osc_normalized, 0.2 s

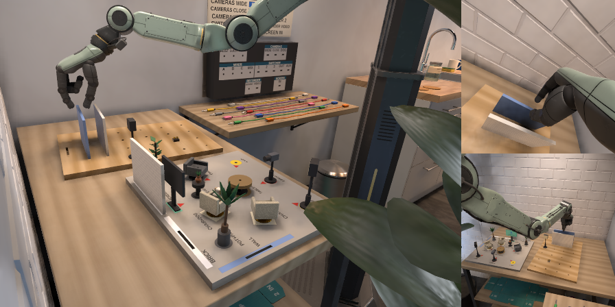R 737 425 160, 5 5 -100, 73 68 7, 9, tips 19 36 149, 21 76 150, 8 53 90, -13 49 80. Base. Camera 60 1111 397, 27 -88 -40, -95 -32 5

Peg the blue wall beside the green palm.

[0.001, -0.002, -0.070, 0.000, 0.000, 0.000, 0.85, 0.003, 0.009, 0.000, 0.000, -0.006, 0.000, 0.000, 0.000, 0.000, 0.000, 0.000, 0.000, 0.000, 0.000, 0.000]
